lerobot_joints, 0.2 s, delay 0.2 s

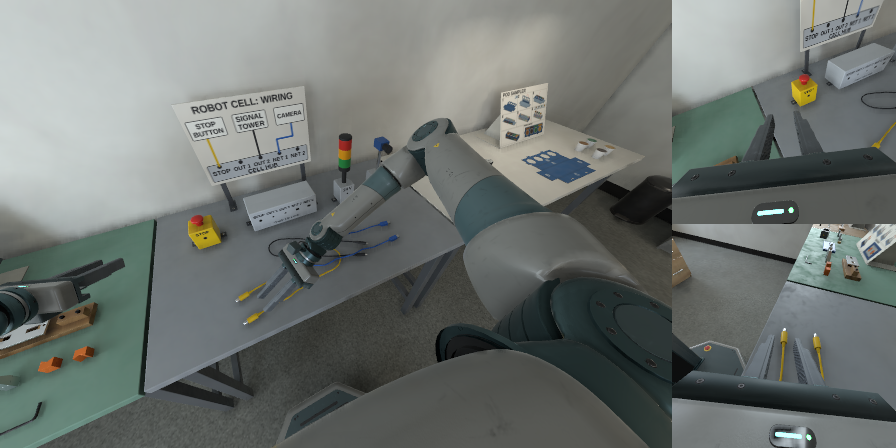R joints 87 32 -130 111 -13 9 -105, 460 22 61, -12 81 -58, 99 15 0, 36. L joints 18 56 -16 128 45 -62 -156, 629 324 219, 77 -28 -57, -34 -94 0, 36. Torso joints 754. Base. Head -26 47. Camera 126 -34 679, 61 -30 -73, -44 -90 0
{"right_j1.pos": 86.6, "right_j2.pos": 32.1, "right_j3.pos": -130.2, "right_j4.pos": 110.9, "right_j5.pos": -12.7, "right_j6.pos": 9.4, "right_j7.pos": -105.1, "right_grip.pos": 28, "left_j1.pos": 18.4, "left_j2.pos": 55.9, "left_j3.pos": -15.5, "left_j4.pos": 128.1, "left_j5.pos": 45.1, "left_j6.pos": -62.4, "left_j7.pos": -155.9, "left_grip.pos": 28, "t1.pos": 754.1, "forward.pos": 0.0, "left.pos": 0.0, "turn_left.pos": 0.0, "pan.pos": -26.4, "tilt.pos": 47.0}

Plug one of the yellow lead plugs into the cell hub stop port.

{"right_j1.pos": 85.2, "right_j2.pos": 28.6, "right_j3.pos": -129.8, "right_j4.pos": 109.3, "right_j5.pos": -13.0, "right_j6.pos": 8.2, "right_j7.pos": -104.7, "right_grip.pos": 25, "left_j1.pos": 18.4, "left_j2.pos": 56.0, "left_j3.pos": -15.6, "left_j4.pos": 128.1, "left_j5.pos": 45.1, "left_j6.pos": -62.4, "left_j7.pos": -155.9, "left_grip.pos": 28, "t1.pos": 754.1, "forward.pos": 0.0, "left.pos": -0.1, "turn_left.pos": 0.0, "pan.pos": -26.4, "tilt.pos": 47.0}
